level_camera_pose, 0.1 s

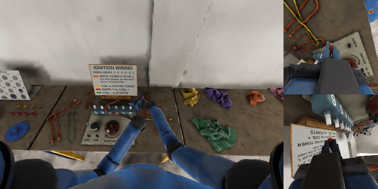R -89 752 502, -75 50 44, -51 0 -86, 13. L -17 779 301, 2 97 24, -71 19 -68, 13. Base. Head 0 52. Camera 912, 0 79 62, 100 0 0
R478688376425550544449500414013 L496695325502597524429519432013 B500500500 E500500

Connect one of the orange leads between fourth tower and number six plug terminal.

R477694376425549545449499414000 L480693330481590538426512434000
